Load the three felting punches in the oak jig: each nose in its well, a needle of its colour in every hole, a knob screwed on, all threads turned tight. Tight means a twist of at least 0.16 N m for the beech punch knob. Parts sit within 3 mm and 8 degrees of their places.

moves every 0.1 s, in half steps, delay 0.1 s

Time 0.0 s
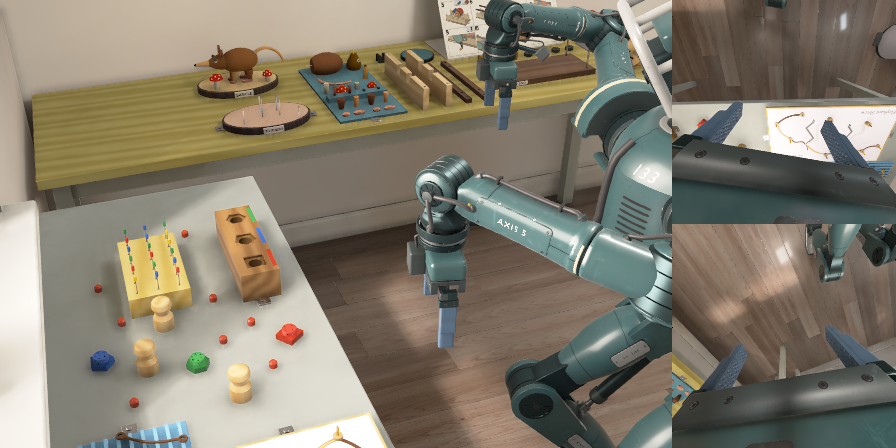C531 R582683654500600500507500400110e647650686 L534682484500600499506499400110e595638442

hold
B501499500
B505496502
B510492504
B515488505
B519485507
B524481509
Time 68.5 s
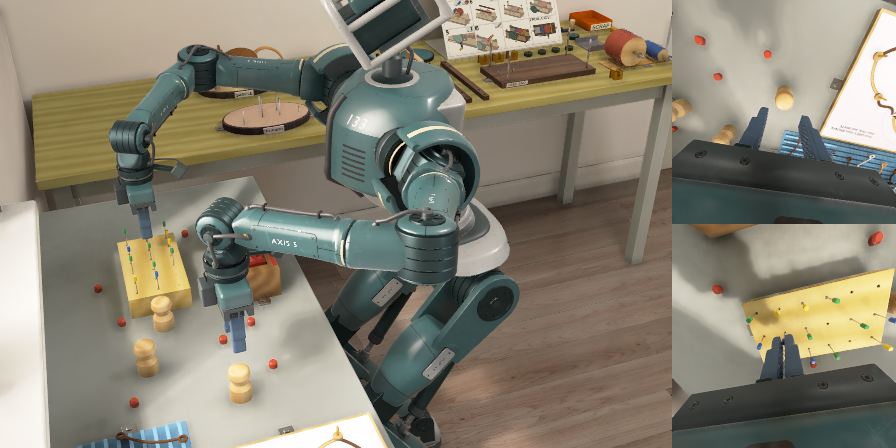C531 R402720601500600500533500406004e425659673 L456709507500600500533500406044e529652483

hold
R500484500
R500464500
R500432500
R503412500
R526410500
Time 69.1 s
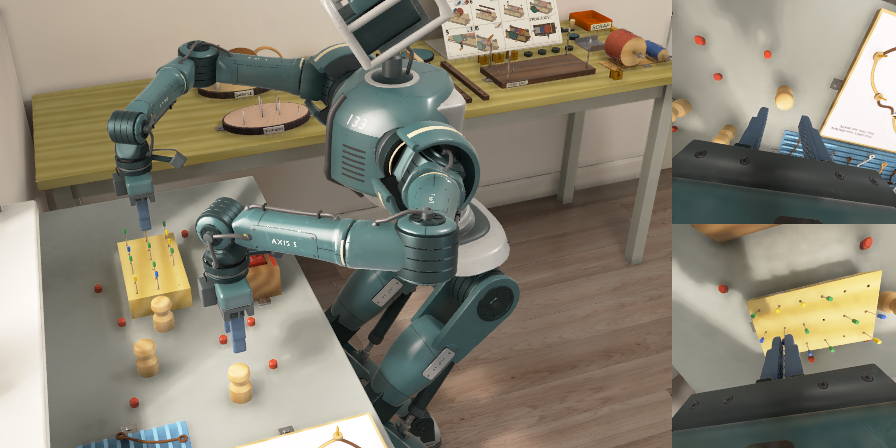C531 R402710601500600500533500405004e426653673 L456709507500600500533500406044e529652483

R552428501
R581458501
R601486503
R609502501
R609504501e505484506
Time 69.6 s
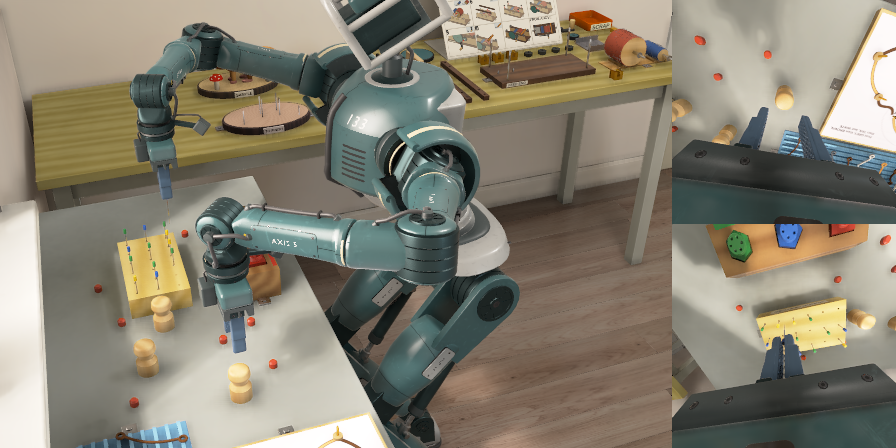C531 R421698601499600500533500405004e427648677 L456709507500600500533500406044e529652483

R607504500
R601504500
R578504500
R551502499
R524500501
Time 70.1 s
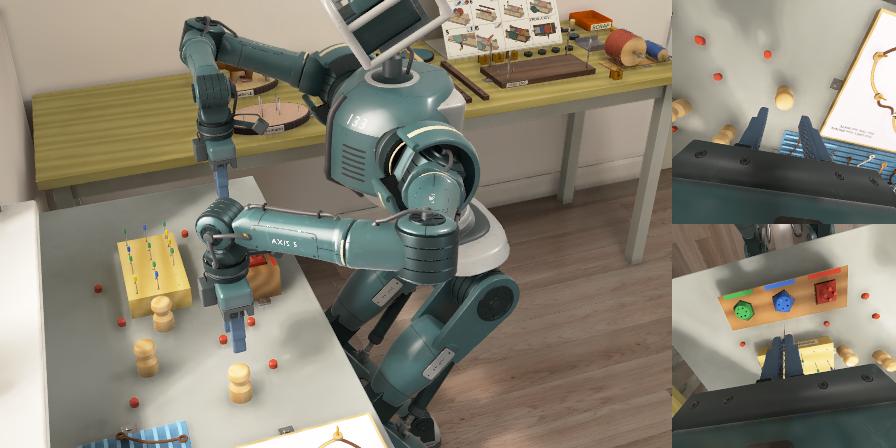C531 R445698601499600500533500406004e428644675 L457709507500600500533500406044e529652483

R508500501
hold
hold
R513500500
R527502498
R530508499
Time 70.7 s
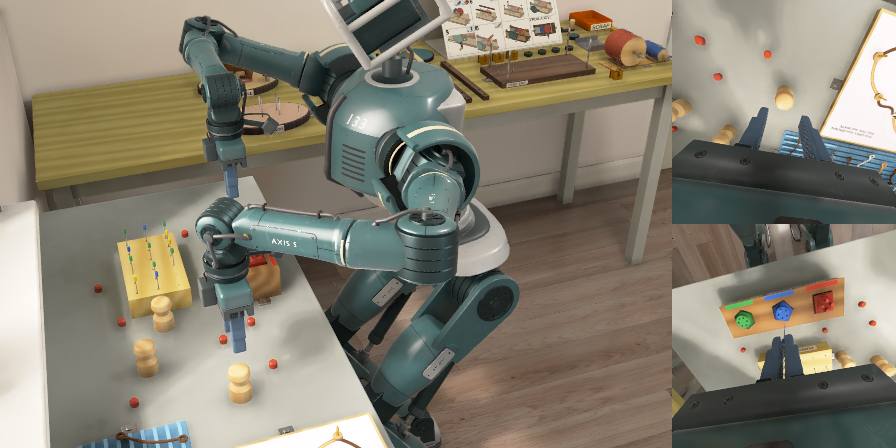C531 R450698602500600500533500406004e428644674 L456709507500600500533500406044e529652483

R524514501
R514518501
R504520499
R500528500
R497540500e496514495
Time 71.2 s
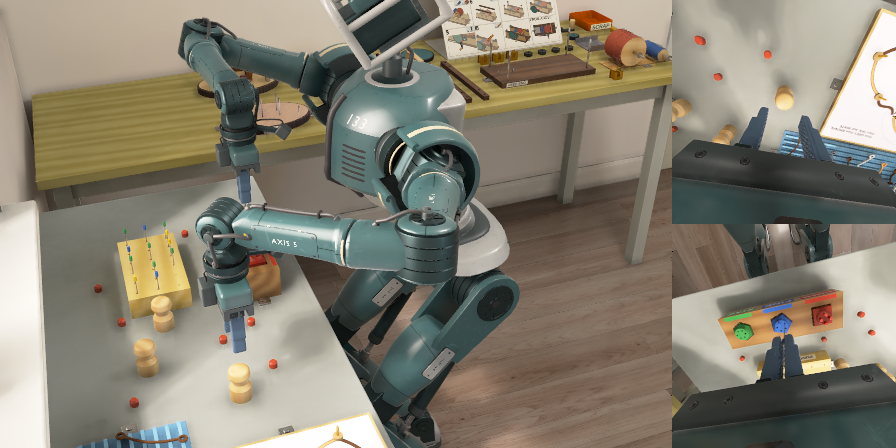C531 R453702601500600500533500406004e427646673 L456709507500600500533500406044e529652483

R497556500e495520494
R499564498
R499552498500500500500
R500536500500500500510
R500516500
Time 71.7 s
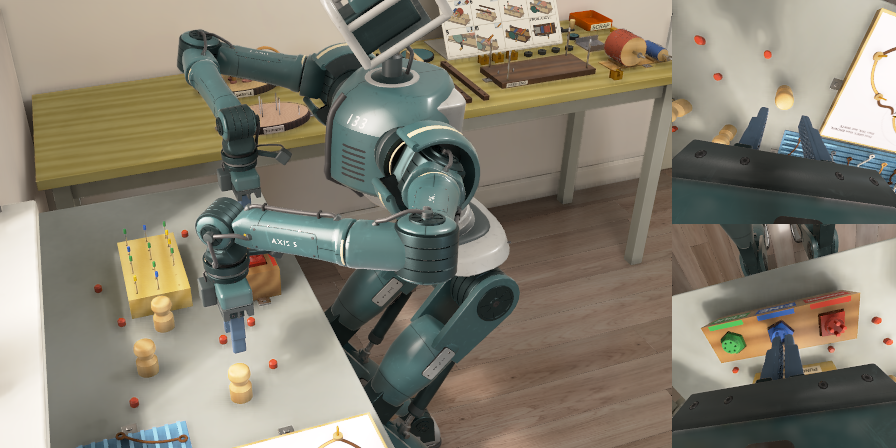C531 R453716601500600500533500406004e426652672 L456709507500600500533500406044e529652483

hold
R500500500
hold
hold
hold
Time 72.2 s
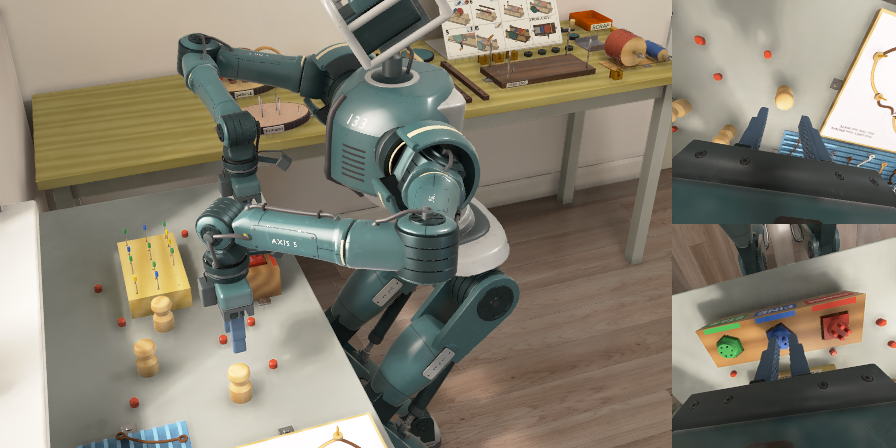C531 R453717601500600500533500405014e426652672 L456709507500600500533500406044e529652483

hold
hold
hold
hold
R492490494500500500504
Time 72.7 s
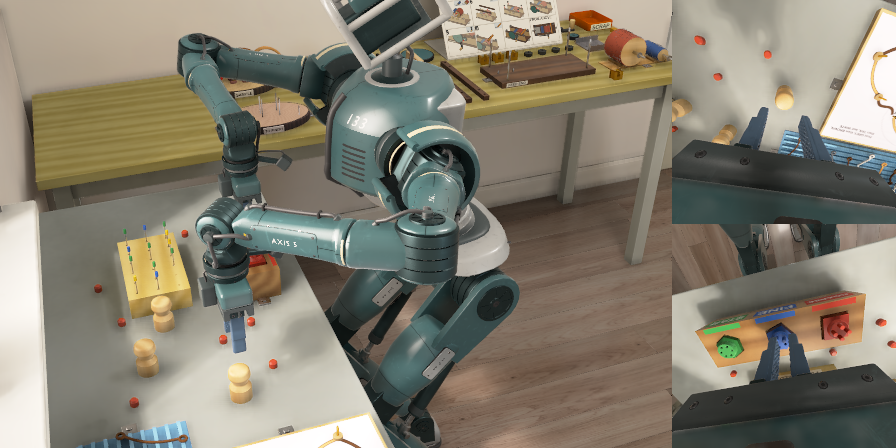C531 R453717601500600500533500406014e426652672 L456709507500600500533500406044e529652483

R480482482
R455486462
R433494444
R421498435
R418498432
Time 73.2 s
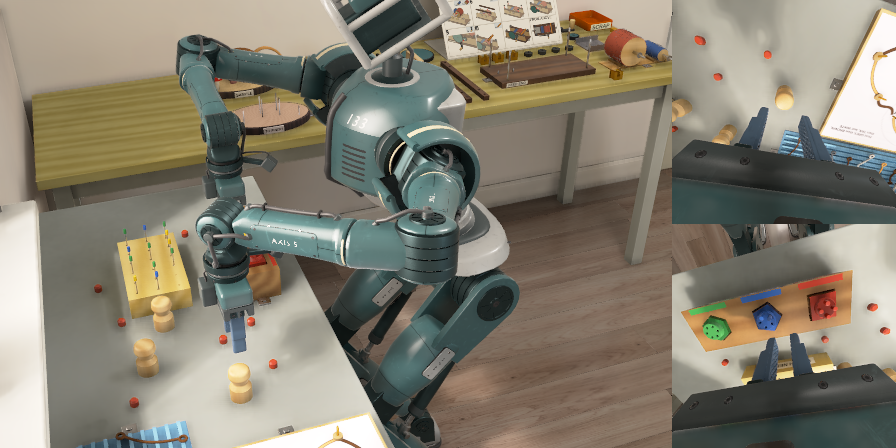C531 R442715592501600500533500405018e426653665 L456709507500600500533500406044e529652483

R416500429
R416500429e508502437
R417498431e511504431
R421500433
R438512447
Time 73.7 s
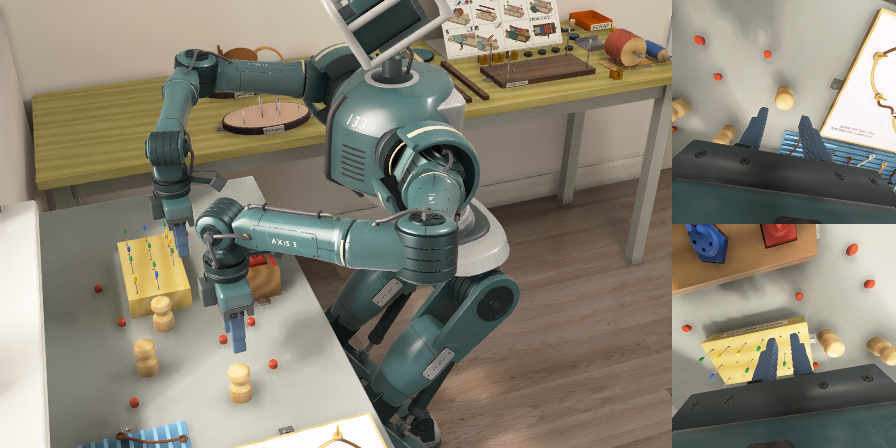C531 R419715572501600501533500405018e428655647 L456709507500600500533500406044e529652483

R458522465
R479526484
R493524495
hold
R500504500
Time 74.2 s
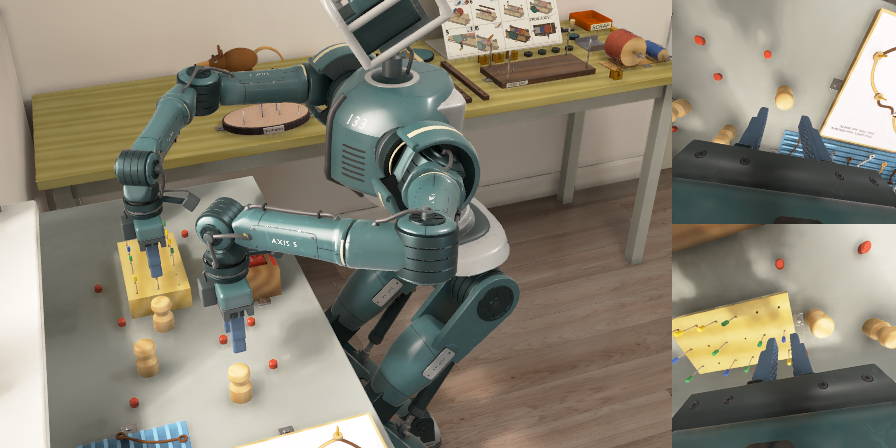C531 R413720568501600501533500406018e429659641 L456709507500600500533500406044e529652483

hold
R500500500498500501482
hold
R500500500500500500500
hold
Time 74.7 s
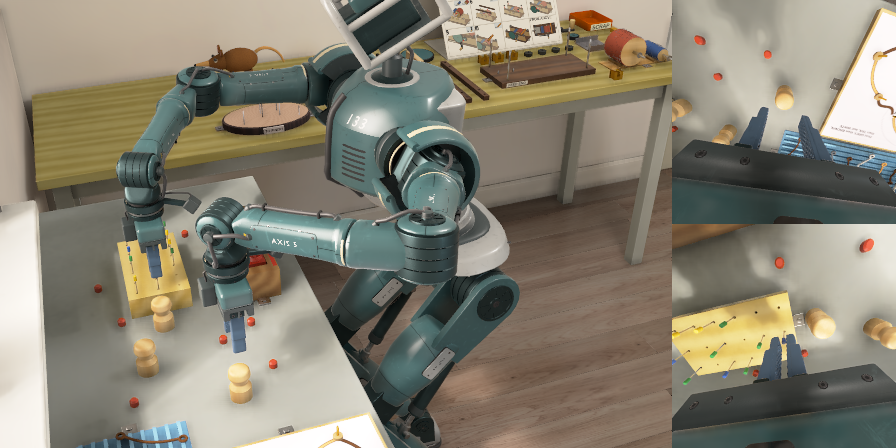C531 R413720568500600500533500405005e429659642 L456709507500600500533500406044e529652483

hold
R500500500
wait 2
R500482500
R500460500
R500430500
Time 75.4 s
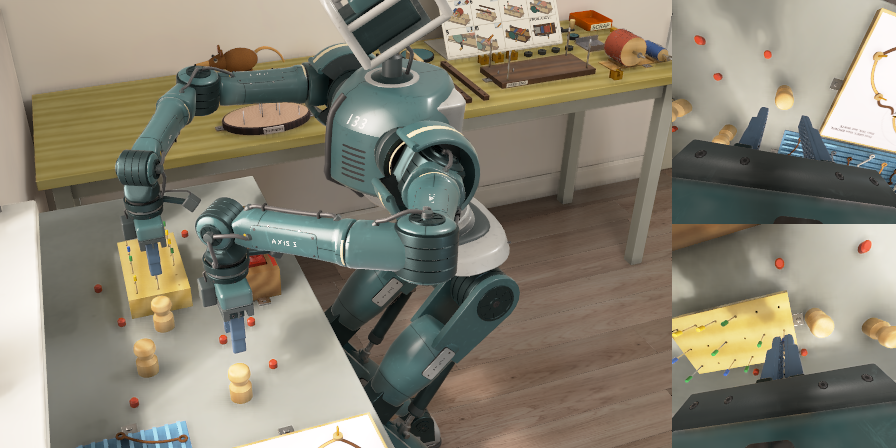C531 R413716567500600500533500406004e429657642 L456709507500600500533500406044e529652483

R504410505
R522410521
R544432544
R565462563
R575488575
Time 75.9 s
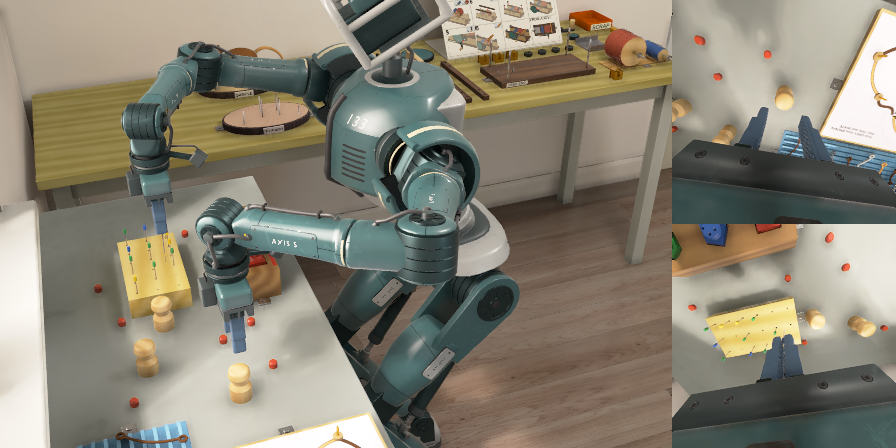C531 R421698575499600500533500405004e429647651 L456709507500600500533500406044e529652483

R582502580e492486582
R583504582e498484577
R582506580
R574506574
R558504558
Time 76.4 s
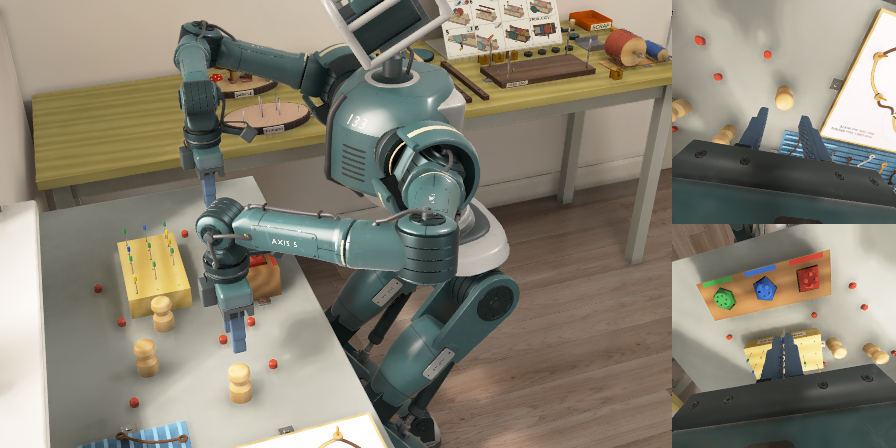C531 R443698598499600499533500406004e428644671 L456709507500600500533500406044e529652483

R539502538
R521502519
R508502506502500499500
hold
hold
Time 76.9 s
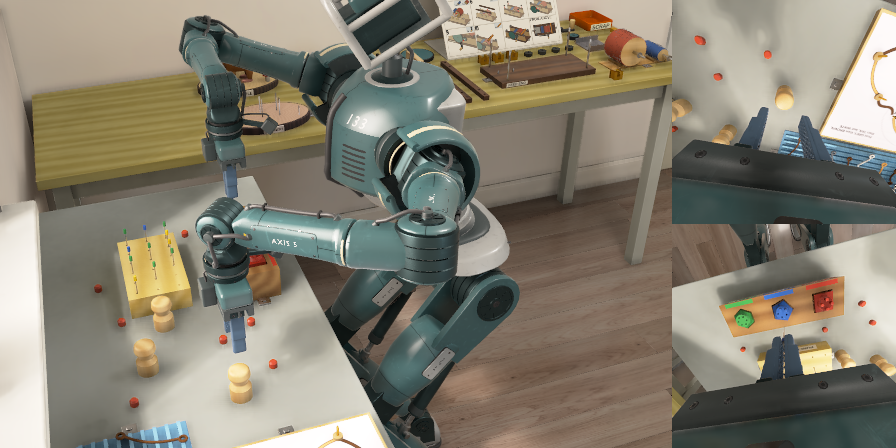C531 R447698601500600500533500405004e428644675 L456709507500600500533500406044e529652483

R509500508
R517502517
R518508519
R513516513
R507520505
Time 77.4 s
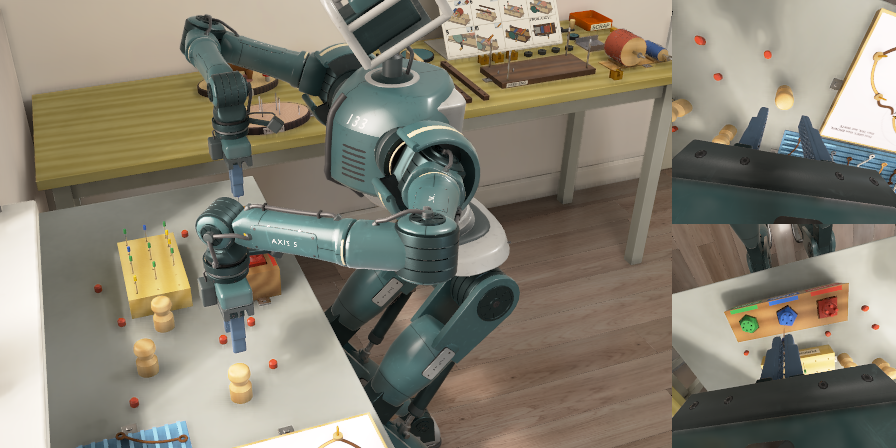C531 R450700605500600500533500405004e428645677 L456709507500600500533500406044e529652483

R501520502
R500530500
R499542498
R499556498
R499564498e493526495
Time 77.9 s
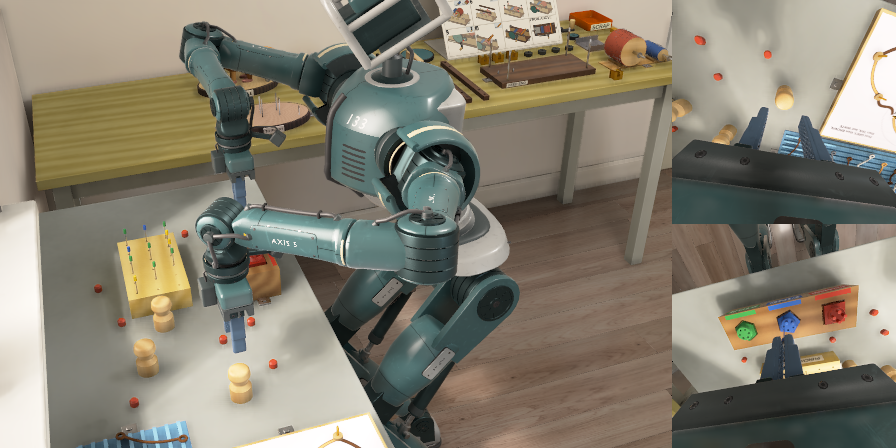C531 R450711604500600500533500406004e427650677 L456709507500600500533500406044e529652483

R500552500
R500532500500500500510
R500514500
hold
hold
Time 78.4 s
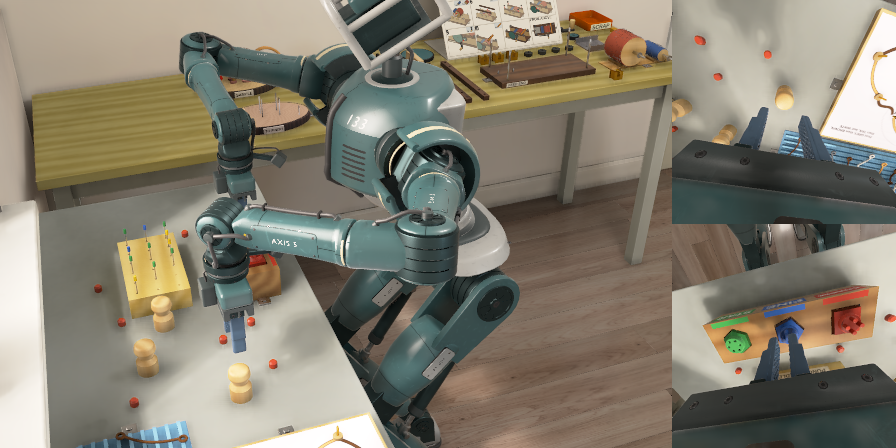C531 R450717605500600500533500406014e426653676 L456709507500600500533500406044e529652483

hold
hold
hold
R488492502500500500504
R474484503
R444486505
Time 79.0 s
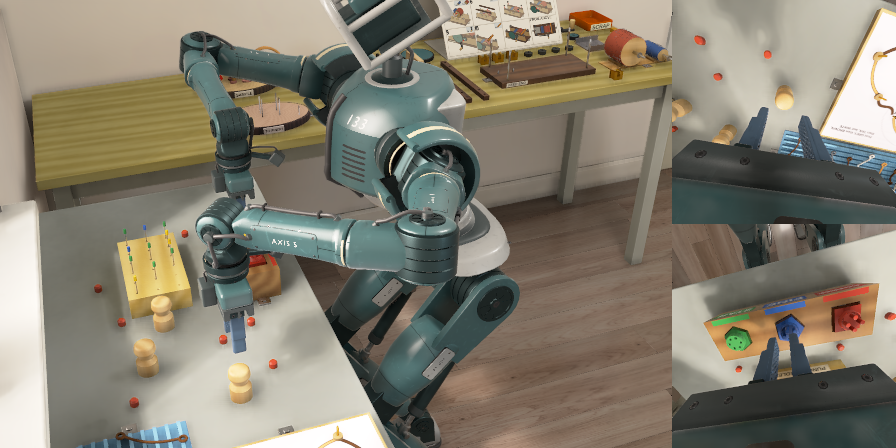C531 R446715605500600500533500406018e426653677 L456709507500600500533500406044e529652483

R417494506
R401500509
R397500510
R394498512e502502512
R395498511498500501500
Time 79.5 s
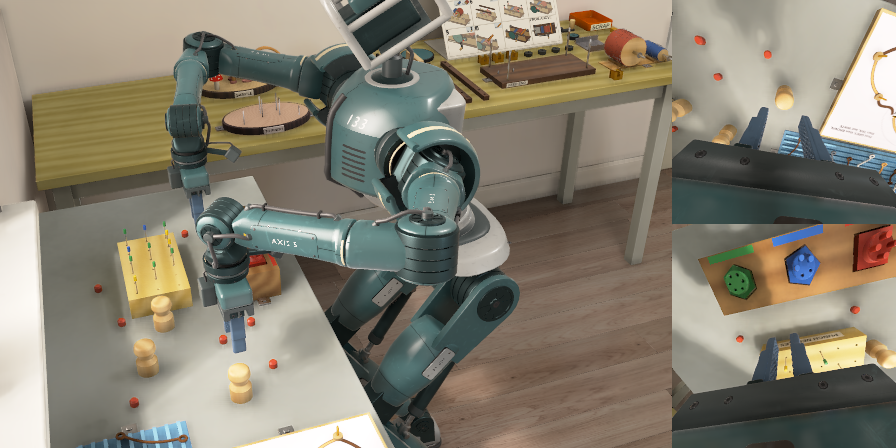C531 R420715607500600501533500406018e427655682 L456709507500600500533500406044e529652483

R394498510
R398502509
R423512507
R451522504
R477526501
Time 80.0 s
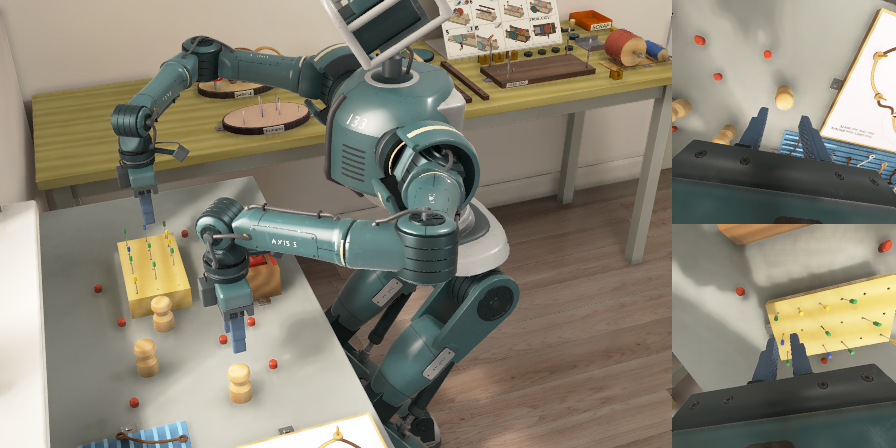C531 R400717609500600500533500405018e426658680 L456709507500600500533500406044e529652483

R492522499
R500512500
hold
hold
R500500500500500500482
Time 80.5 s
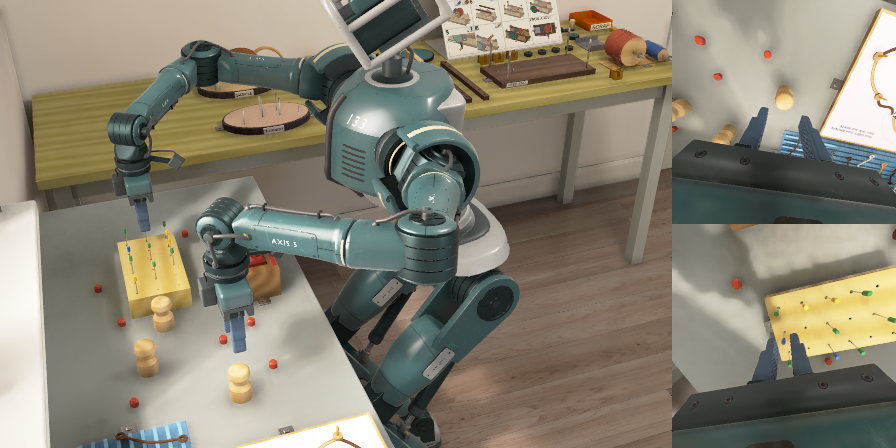C531 R399720609500600500533500406018e426659680 L456709507500600500533500406044e529652483

hold
hold
hold
hold
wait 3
R500488500
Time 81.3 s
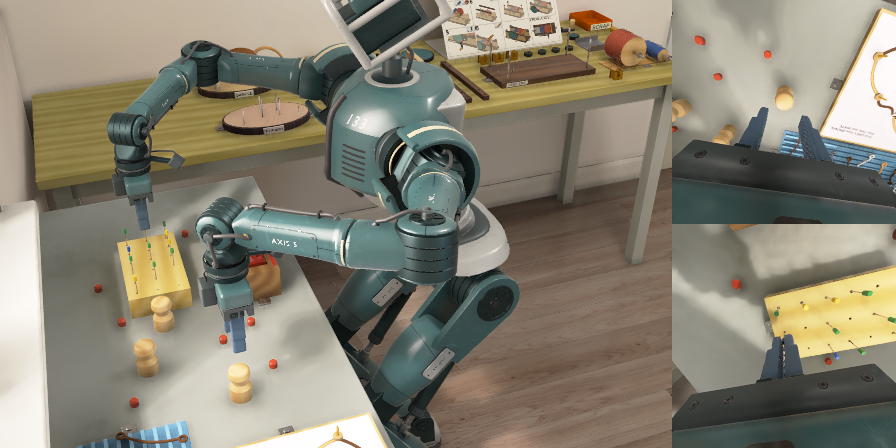C531 R399720609500600500533500406004e426659680 L456709507500600500533500406044e529652483

R500470500
R500442500
R502420499
R516412497e507454496
R533418493
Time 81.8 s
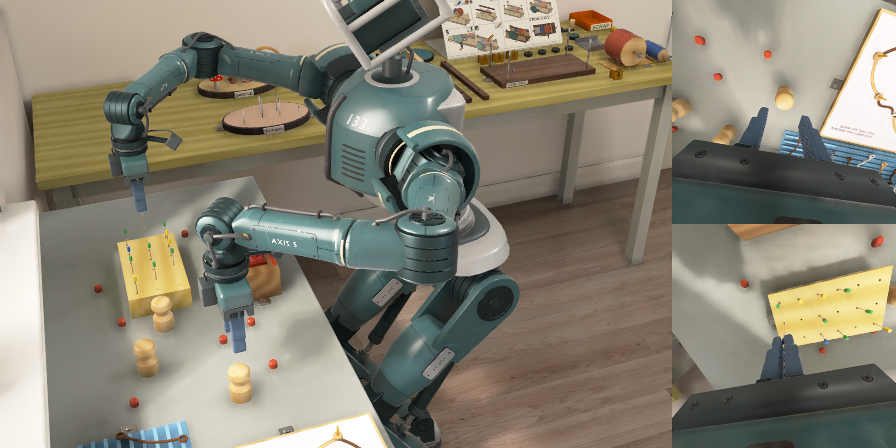C531 R400704609500600500533500405004e427652680 L456709507500600500533500406044e529652483

R559450490
R582480487
R597498485
R600502483
R600502483
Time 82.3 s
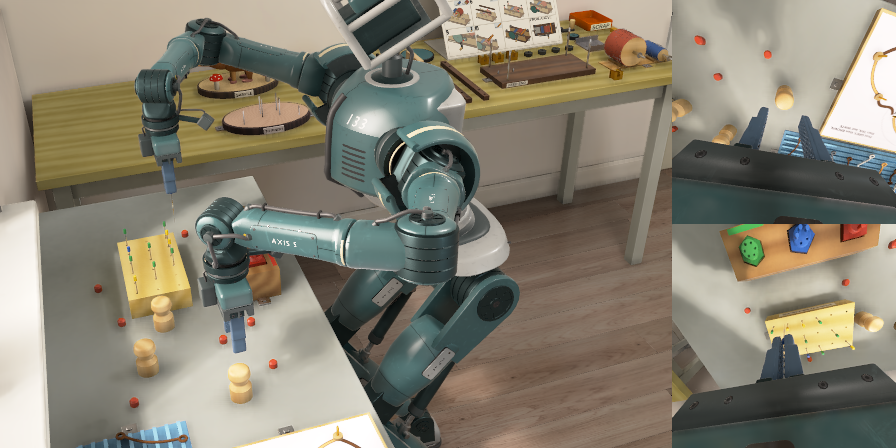C531 R424698605499600500533500405004e428647681 L456709507500600500533500406044e529652483

R597502482e503482485
R595502484
R587502486502500499500
R564500489
R541502493
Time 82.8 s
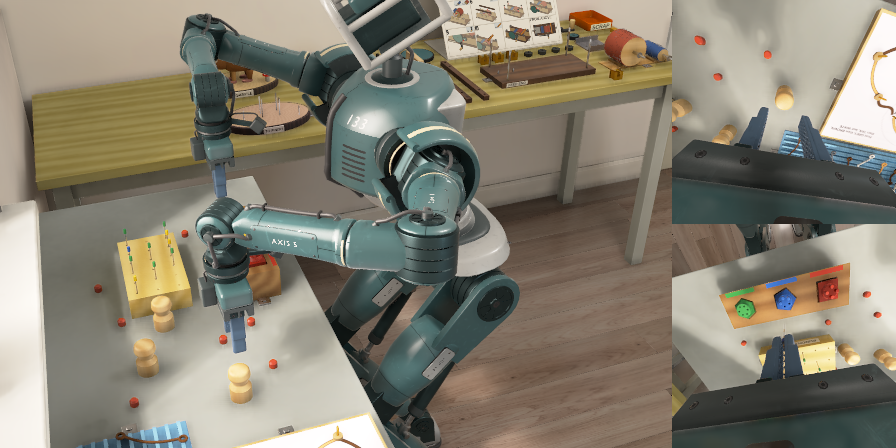C531 R444698602500600500533500406004e429643676 L456709507500600500533500406044e529652483

R520502496
R507500499
hold
hold
R510500497
R522502495
